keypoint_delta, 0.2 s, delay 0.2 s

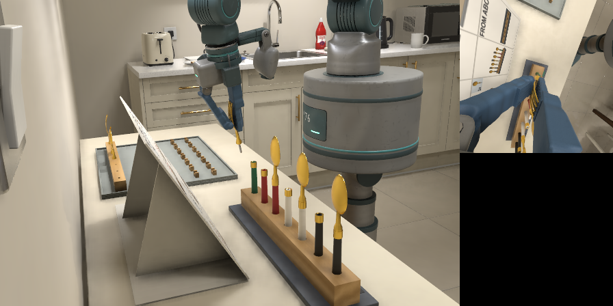R 1 234 938, 12 98 17, 94 -17 30, 6. Base. Camera 444, -1 30 95, 100 4 0

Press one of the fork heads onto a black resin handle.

R538499406490500492479505488 B500500500
